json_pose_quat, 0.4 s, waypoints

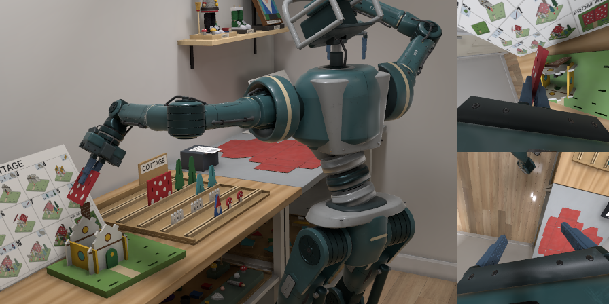R 361 -328 1257, 1 0 -100, 58 82 0, 110. L 225 690 1024, -10 61 -79, -8 -79 -60, 6. Base. Camera -1316 1148 1510, 83 -49 -26, -51 -86 -3
{"right": {"position": [0.361, -0.328, 1.257], "rotation": [0.003, 0.302, 0.953, -0.001], "gripper": 0.110}, "left": {"position": [0.225, 0.690, 1.024], "rotation": [0.321, -0.945, 0.022, 0.058], "gripper": 0.006}, "base": [0.000, 0.000, 0.000]}

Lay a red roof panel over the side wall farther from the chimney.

{"left": {"position": [0.157, 0.740, 0.971], "rotation": [0.402, -0.903, -0.137, 0.072], "gripper": 0.000}}
